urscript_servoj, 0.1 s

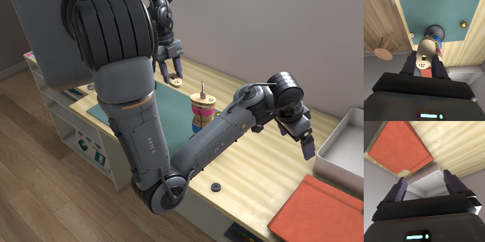R joints -2 6 -15 113 29 -90 -13, 469 -215 287, 34 0 -94, 0 100 0, 94. L joints 57 69 -89 137 -61 -24 65, 267 208 314, 4 -27 -96, 99 14 0, 40. Torso joints 748. Base. Camera -22 -716 948, 24 72 -65, 93 -37 -7
servoj([-0.0287, 0.1114, -0.2604, 1.9678, 0.5069, -1.5762, -0.2222]) # right
rq_move(0) # right
servoj([0.9974, 1.2043, -1.5506, 2.3934, -1.0593, -0.4142, 1.1375]) # left
rq_move(148) # left
set_torso([0.748])
set_base([0.000, 0.000, 0.0000])

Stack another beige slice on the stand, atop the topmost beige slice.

servoj([1.0284, 1.1633, -1.5213, 2.4216, -1.1144, -0.4448, 1.3798]) # left
rq_move(174) # left
set_base([0.000, 0.000, 0.0003])
